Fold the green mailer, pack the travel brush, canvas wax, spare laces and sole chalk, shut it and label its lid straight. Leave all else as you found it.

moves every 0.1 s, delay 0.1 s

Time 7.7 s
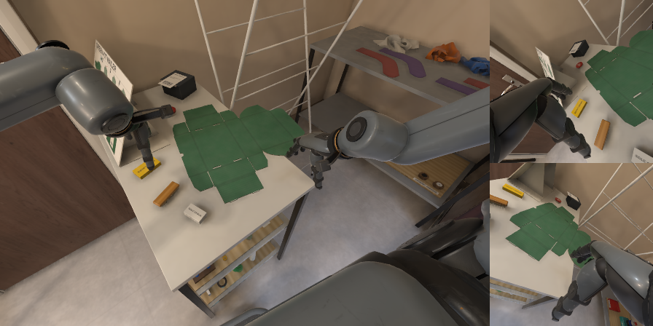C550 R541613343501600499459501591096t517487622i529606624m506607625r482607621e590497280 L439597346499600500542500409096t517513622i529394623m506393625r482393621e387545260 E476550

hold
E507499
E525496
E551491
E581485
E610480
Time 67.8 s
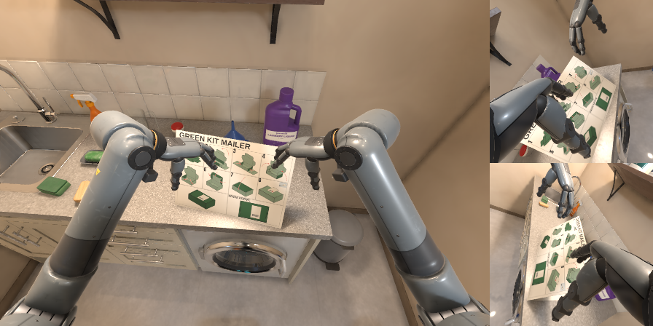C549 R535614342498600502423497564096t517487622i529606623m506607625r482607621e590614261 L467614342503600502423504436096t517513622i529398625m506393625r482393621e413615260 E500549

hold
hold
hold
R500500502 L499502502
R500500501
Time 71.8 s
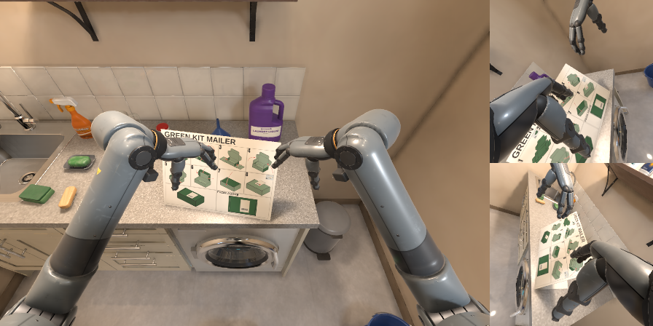C549 R535614342498600502424497564096t517487622i529606623m506607625r482607621e590614261 L467615342503600502423504436096t517513622i529398625m506393625r482393621e413615260 E500549

R501500499 L501500500 B476501455
B474501452
B471501446
B469502441
R500499499 B467502436
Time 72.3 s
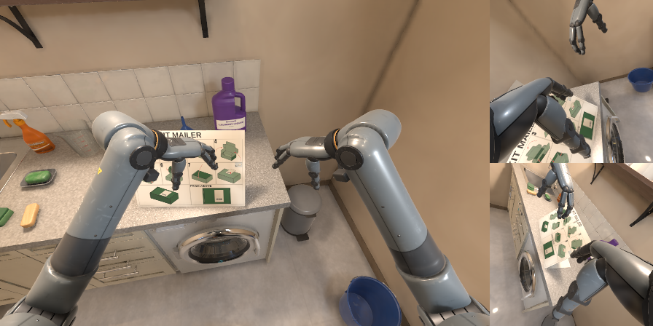C549 R535614342498600502423497564096t517487622i529606623m506607625r482607621e590614260 L467615342503600502423504436096t517513622i529398625m506393625r482393621e413615260 E500549

B466502434
B463503431
L500499499 B461503427
L500499498 B460503425
R500499498 B459503423
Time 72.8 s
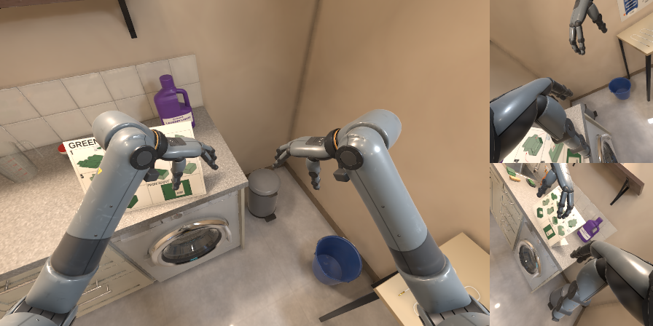C549 R535614342497600502424497564096t517487622i529606623m506607625r482607621e590614261 L467615342503600502423504436096t517513622i529398625m506393625r482393621e413615260 E500549

L499499499500501500500 B458503421
L499500500 B457504419
B456504417
B456504417
B455504417
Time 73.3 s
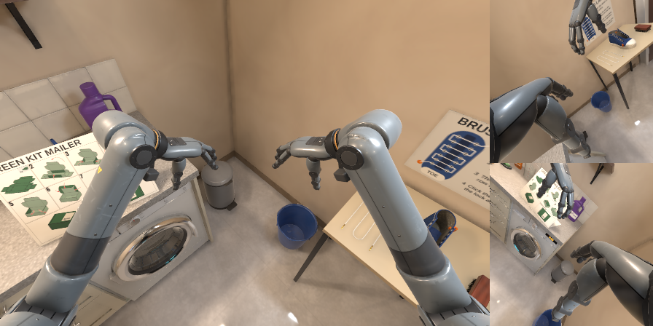C549 R535614342497600502424497564096t517487622i529606623m506607625r482607621e590614260 L467615342503600502423503436096t517513622i529398625m506393625r482393621e413615260 E500549

B455504417
B455504416
B456504416
B456504418
B456504419
